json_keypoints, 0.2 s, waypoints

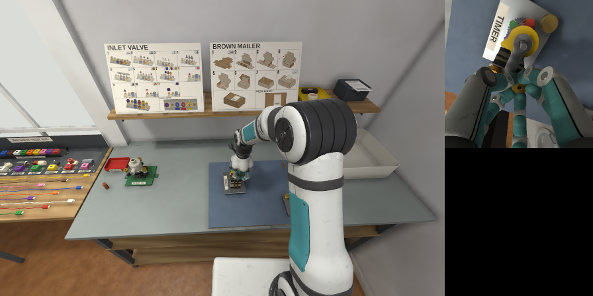R 551 111 144, 0 0 -100, -40 -92 0, 16, tips 0 -16 146, 14 -10 146, 14 9 145, -8 14 145, -15 0 146. Base. Camera 24 190 857, 71 1 -71, 2 -100 0
{"arm": {"points": [550.7, 110.4, 263.8, 557.9, 126.9, 143.8, 543.8, 94.1, 143.8], "thumb": [0.0, -15.6, 145.8], "index": [13.6, -9.6, 145.8], "middle": [13.6, 9.1, 144.9], "ring": [-7.5, 13.6, 145.5], "little": [-15.3, -0.1, 145.9]}, "base": [0.0, 0.0, 0.000]}

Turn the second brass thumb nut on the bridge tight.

{"arm": {"points": [551.4, 109.5, 263.6, 558.0, 117.2, 143.6, 544.7, 101.6, 143.6], "thumb": [0.0, 1.0, 135.9], "index": [-5.4, 14.4, 128.8], "middle": [-11.4, 0.1, 129.9], "ring": [0.2, -9.2, 130.5], "little": [12.7, -13.1, 128.9]}, "base": [-0.1, 0.0, 0.000]}
